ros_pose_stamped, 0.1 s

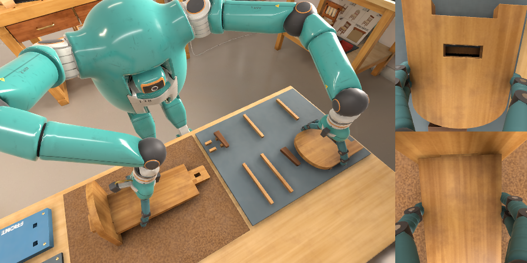R 477 -201 835, 1 -45 -89, -100 -1 0, 114, tips 0 -65 146, 12 66 147, -12 65 147. L 590 440 812, 0 18 -98, 100 0 0, 126, tips 0 83 141, 12 -81 142, -12 -81 142. Base. Camera 742 -77 1445, -54 21 -81, 45 89 -8
right_pose: {position: {x: 0.4774, y: -0.2015, z: 0.8352}, orientation: {x: 0.692, y: -0.684, z: 0.165, w: 0.160}}
right_gripper: {position: 0.1136}
right_thumb: {thumb_x: 0.0000, thumb_y: -0.0652, thumb_z: 0.1463}
right_index: {index_x: 0.0115, index_y: 0.0656, index_z: 0.1470}
right_middle: {middle_x: -0.0115, middle_y: 0.0655, middle_z: 0.1471}
left_pose: {position: {x: 0.5899, y: 0.4400, z: 0.8122}, orientation: {x: -0.705, y: -0.703, z: -0.065, w: 0.061}}
left_gripper: {position: 0.1261}
left_thumb: {thumb_x: 0.0000, thumb_y: 0.0828, thumb_z: 0.1409}
left_index: {index_x: 0.0115, index_y: -0.0808, index_z: 0.1425}
left_middle: {middle_x: -0.0115, middle_y: -0.0812, middle_z: 0.1421}
base: {forward: 0.0000, left: 0.0000, turn_left: 0.000}

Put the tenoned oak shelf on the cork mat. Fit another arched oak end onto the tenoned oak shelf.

right_pose: {position: {x: 0.4773, y: -0.2062, z: 0.8441}, orientation: {x: 0.693, y: -0.690, z: 0.147, w: 0.148}}
right_gripper: {position: 0.0986}
right_thumb: {thumb_x: 0.0000, thumb_y: -0.0286, thumb_z: 0.1473}
right_index: {index_x: 0.0115, index_y: 0.0376, index_z: 0.1493}
right_middle: {middle_x: -0.0115, middle_y: 0.0355, middle_z: 0.1493}
left_pose: {position: {x: 0.5892, y: 0.4352, z: 0.8402}, orientation: {x: -0.706, y: -0.704, z: -0.056, w: 0.048}}
left_thumb: {thumb_x: 0.0000, thumb_y: 0.0488, thumb_z: 0.1506}
left_index: {index_x: 0.0115, index_y: -0.0524, index_z: 0.1510}
left_middle: {middle_x: -0.0115, middle_y: -0.0519, middle_z: 0.1513}
base: {forward: 0.0000, left: 0.0001, turn_left: 0.000}
